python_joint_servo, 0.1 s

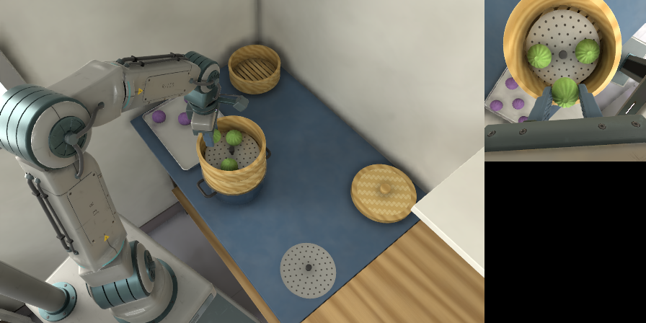R joints -52 11 -45 119 9 54 64, 445 77 240, 0 0 -100, -88 -47 0, 39. Torso joints 540. Camera 67 -350 1042, 38 34 -86, 59 -81 -5
arm.servo_j([-0.902, 0.183, -0.777, 2.074, 0.161, 0.942, 1.116])
arm.gripper.move(0.039)
torso.move(0.540)

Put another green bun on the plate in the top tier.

arm.servo_j([-0.898, 0.193, -0.773, 2.080, 0.169, 0.930, 1.110])
arm.gripper.move(0.038)
